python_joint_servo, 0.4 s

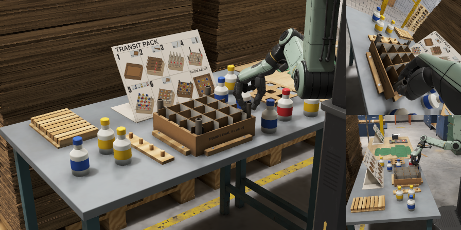R joints 34 -10 108 37 -86 -73, 426 -79 120, 4 1 -100, 77 64 3, 12, tips 19 40 148, 30 70 150, 7 71 149, -14 52 67. Torso joints 828. Base. Camera -815 994 780, 78 -48 -39, -53 -85 -2
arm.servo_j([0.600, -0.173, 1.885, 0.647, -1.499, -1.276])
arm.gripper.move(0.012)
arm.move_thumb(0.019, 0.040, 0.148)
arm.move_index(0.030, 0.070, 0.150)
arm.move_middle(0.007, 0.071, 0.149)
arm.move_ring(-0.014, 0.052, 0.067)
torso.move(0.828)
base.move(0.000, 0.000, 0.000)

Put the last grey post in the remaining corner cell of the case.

arm.servo_j([0.599, -0.173, 1.871, 0.648, -1.488, -1.284])
arm.gripper.move(0.000)
arm.move_thumb(0.019, 0.046, 0.146)
arm.move_index(0.030, 0.067, 0.148)
arm.move_middle(0.007, 0.068, 0.147)
